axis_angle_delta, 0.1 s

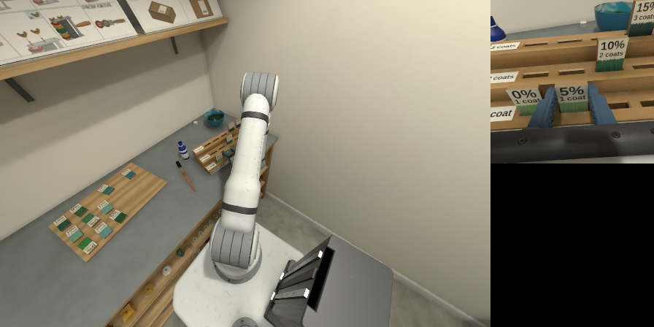R 413 -388 913, 92 -19 -33, -20 -98 0, 39. Base. Camera -32 87 1574, 37 -53 -76, -82 -57 0

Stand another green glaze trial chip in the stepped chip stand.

position: 0.0 0.0 0.0; rotation: -0.18 0.97 0.15 0.1; gripper: 5.5
base: 0.0 0.0 0.0
